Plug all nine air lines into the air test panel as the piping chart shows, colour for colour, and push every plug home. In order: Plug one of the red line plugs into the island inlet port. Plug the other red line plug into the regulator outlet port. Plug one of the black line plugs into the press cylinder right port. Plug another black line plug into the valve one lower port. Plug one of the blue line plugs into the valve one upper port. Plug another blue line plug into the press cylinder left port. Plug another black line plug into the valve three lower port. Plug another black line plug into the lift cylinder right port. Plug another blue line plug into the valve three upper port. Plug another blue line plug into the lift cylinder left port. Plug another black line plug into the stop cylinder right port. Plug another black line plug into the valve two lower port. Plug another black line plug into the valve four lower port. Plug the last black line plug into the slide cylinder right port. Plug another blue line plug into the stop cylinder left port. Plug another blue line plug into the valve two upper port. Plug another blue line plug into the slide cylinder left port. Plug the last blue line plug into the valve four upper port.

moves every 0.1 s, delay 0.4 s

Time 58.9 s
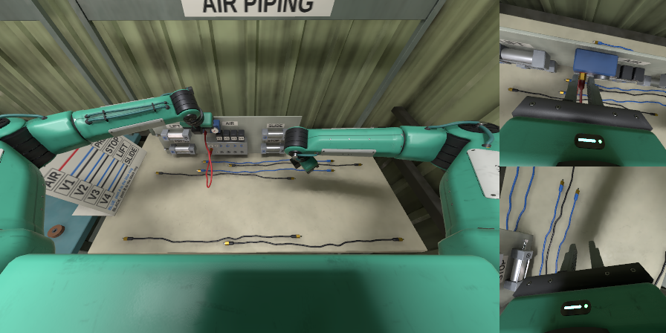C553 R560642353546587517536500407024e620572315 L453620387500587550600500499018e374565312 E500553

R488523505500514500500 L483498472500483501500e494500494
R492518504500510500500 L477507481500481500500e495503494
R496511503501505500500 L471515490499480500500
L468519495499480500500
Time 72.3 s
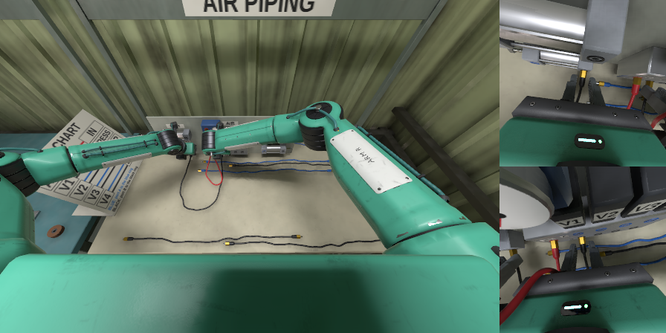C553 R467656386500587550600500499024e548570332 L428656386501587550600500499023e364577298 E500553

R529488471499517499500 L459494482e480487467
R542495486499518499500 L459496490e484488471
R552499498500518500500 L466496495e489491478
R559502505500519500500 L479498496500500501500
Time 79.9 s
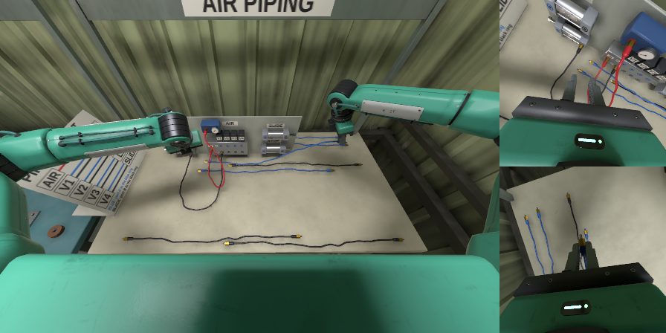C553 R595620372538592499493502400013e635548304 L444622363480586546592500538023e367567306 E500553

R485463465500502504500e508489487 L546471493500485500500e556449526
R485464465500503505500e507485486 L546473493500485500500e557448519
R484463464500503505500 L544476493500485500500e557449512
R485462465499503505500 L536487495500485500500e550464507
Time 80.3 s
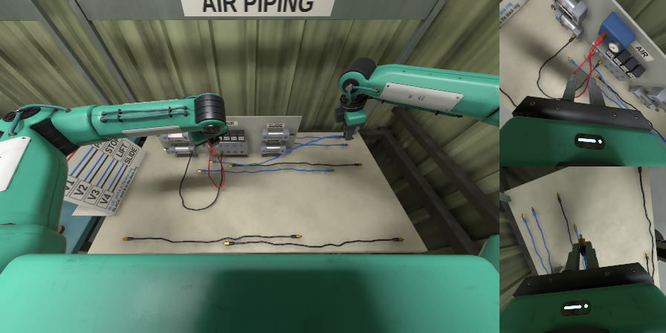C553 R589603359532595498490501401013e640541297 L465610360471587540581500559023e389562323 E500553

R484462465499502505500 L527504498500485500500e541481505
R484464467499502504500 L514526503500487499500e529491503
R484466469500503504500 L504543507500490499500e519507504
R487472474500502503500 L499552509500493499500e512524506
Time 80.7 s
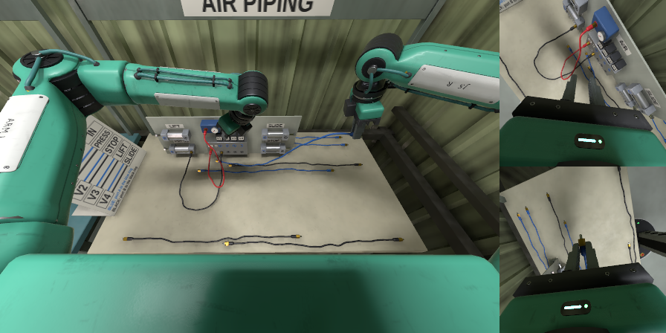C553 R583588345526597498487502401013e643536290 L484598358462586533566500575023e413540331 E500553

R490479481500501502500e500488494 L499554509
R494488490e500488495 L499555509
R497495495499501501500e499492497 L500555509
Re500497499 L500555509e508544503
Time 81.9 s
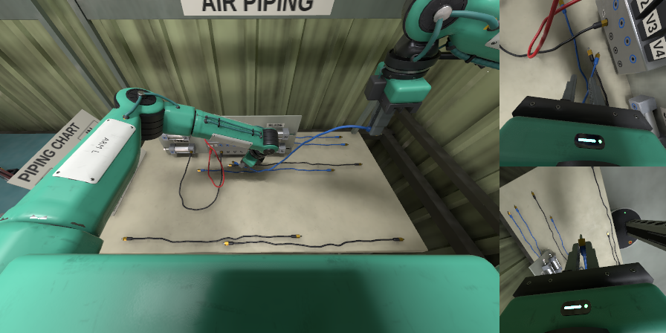C553 R574567326517598496482500402013e645526283 L492654367455586523547501588023e435565335 E500553

hold
hold
hold
R498499499 L499499499500499500500
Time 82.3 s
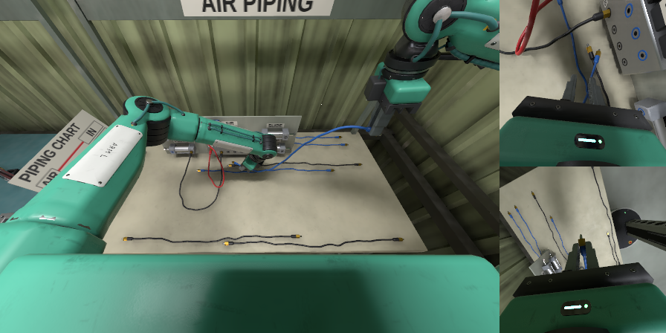C553 R574568326517598496482500402013e645526283 L492659368456586524547500588023e436568335 E500553

L498499499
hold
hold
hold
R504501495 L503498497500501500500
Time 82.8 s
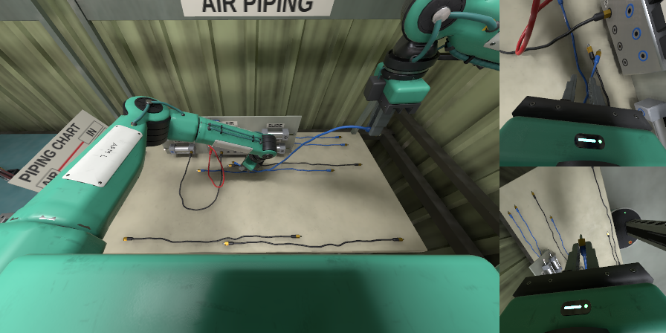C553 R574568326517598496482500402013e645526283 L492659368456586523547500588023e436568335 E500553

R511503491501502500500 L509497495
R521507484500504500500 L516496492500501500500
R530510480500505500500 L520495490500502500500
R534512477500506500500 L522495490500503500500
R536513476500506500500 L523495490500503500500
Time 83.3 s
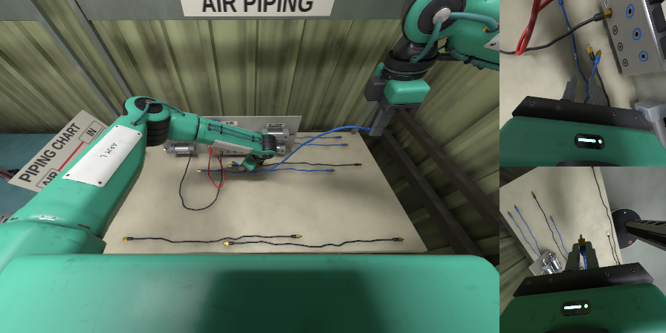C553 R576568325517598497481500402013e647528280 L493659368456587523547500588023e438568335 E500553

R535513476500506500500 L522495490500502500500e519500498
R536512477500506499500 L522495490500502500500e520499498
R536512476500506499500 L522495490500503499500e520501498
R534512477499506500500 L521495490501503499500e519501498
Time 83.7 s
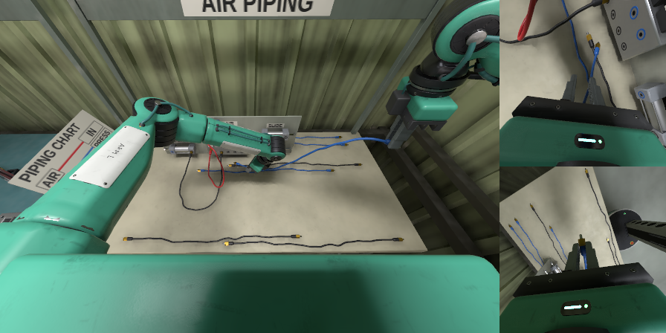C553 R587573318516599496474500403013e654535270 L501657365456587524550501587023e442569335 E500553

R524509483500505500500 L516496493501502500500
R514505490500503499500 L509498495
R509502494500502499500 L505498497
R508502494 L504498498500501499500
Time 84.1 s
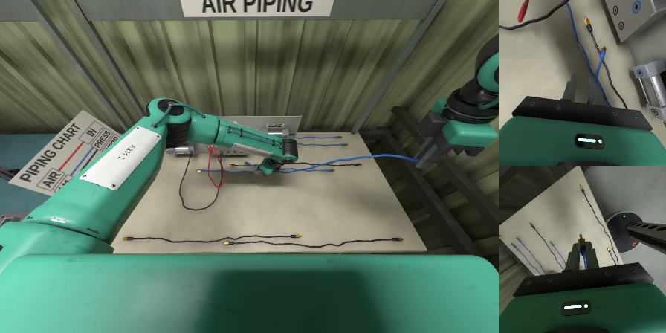C553 R603579308516599494466500406013e661547251 L511656361457587526553501585023e450569334 E500553

R509503492500502500500 L505498497
R509503492 L506497496500501500500
R510503492500502500500e500503486 L507497495e505501500
R519506487500503500500e500503473 L511497494500501500500e512500498
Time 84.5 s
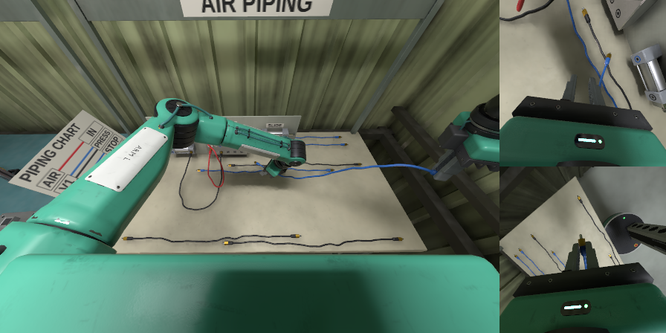C553 R611582304516599493461500408013e662553241 L516655359458586527554500584023e455569334 E500553

R530510480500505499500e497508457 L517497492500502500500
R536511476501506499500 L519500491500503500500
R532511478501506500500 L516504492500503500500
R522508484500504500500e495499471 L509510495
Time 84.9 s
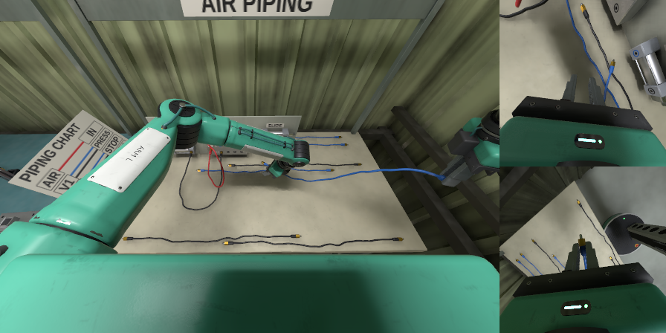C553 R616584301515599493459500409013e662556235 L519654358458587528556500583023e457569333 E500553

R512504492500502500500e496494485 L503513498500501500500
R504501497500501499500 L499510500
R500499498 L499504500
hold
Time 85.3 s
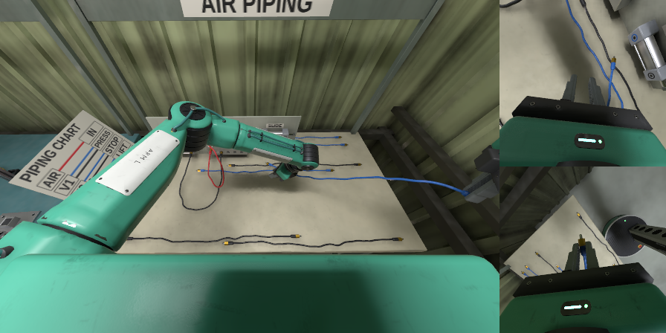C553 R629589293515599492451500413013e660560217 L527655355459587529559500581023e463570332 E500553

hold
L499499498
hold
hold
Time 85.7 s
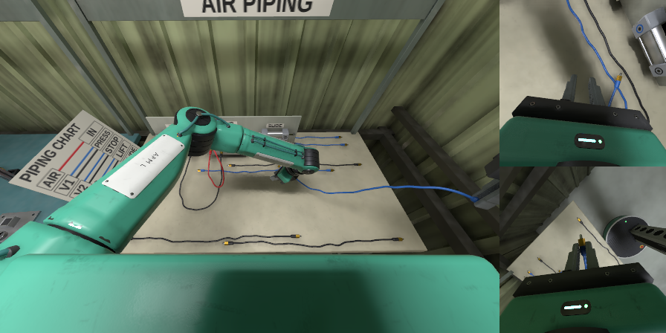C553 R633590290515598491449500414013e660559212 L528659355459587529559501581023e465573331 E500553

hold
hold
R499499499
hold
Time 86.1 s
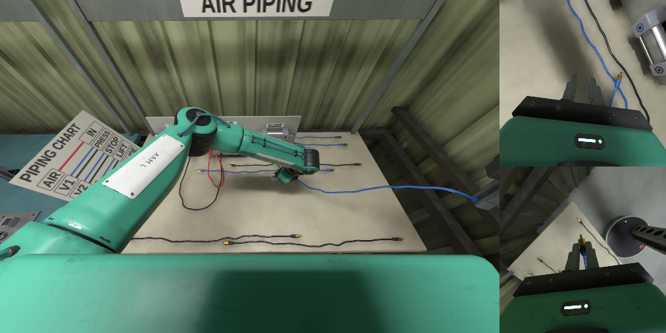C553 R633590290515598492449500414013e659559212 L528659355459587529559501581023e465573331 E500553

hold
L503499507500502500500
R498498499 L508498517500505500500
L515498529500508499500
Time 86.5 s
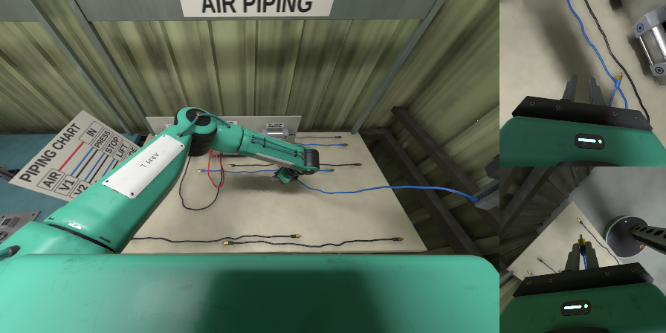C553 R633590290515598492449500414013e659559212 L528659354459587529559501581023e465573331 E500553

L521497537500510499500
R499499499 L521497538501511500500e526502491
L517497532501509500500e522501490
L511497521501506499500
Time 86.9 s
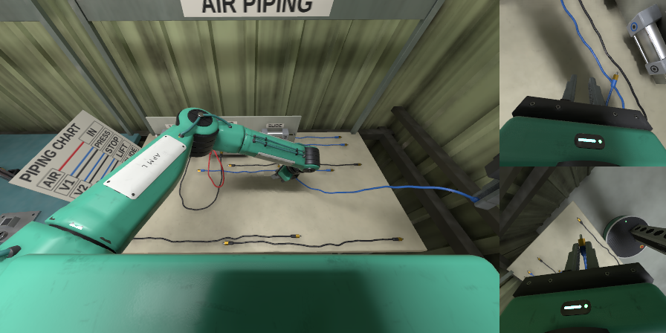C553 R633590290515598492449500414013e660559212 L530659358460586531562501578023e467573330 E500553

L504498510
L500499502
L499498500
hold
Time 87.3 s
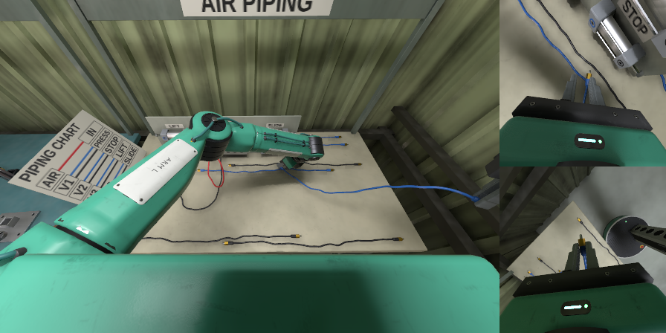C553 R633590290515598492450500414013e659559212 L538658373465587535572501569023e475574327 E500553

hold
L499507499e505511497
L499515499e504521494
L499521498500499500500
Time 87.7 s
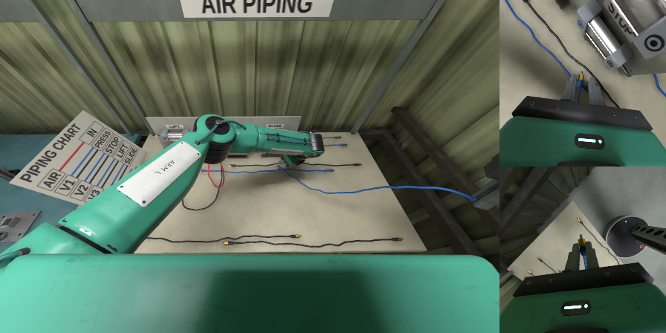C553 R633591290515598492450500414013e660559212 L540658376466587537574500567023e477575326 E500553

L499523498
L499520498
L499512499
L499505499
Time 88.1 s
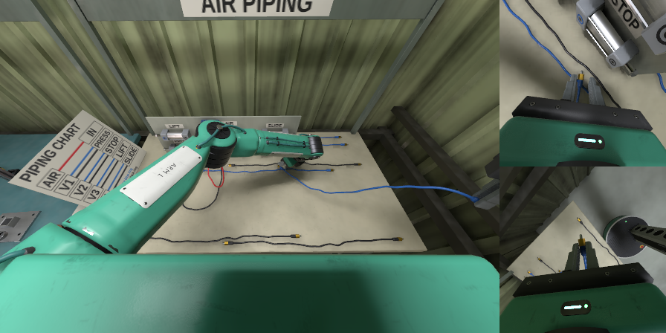C553 R633590290515598492449500414013e659559212 L540662376466587536574500568023e477579325 E500553

hold
hold
L499499499500500500476
hold
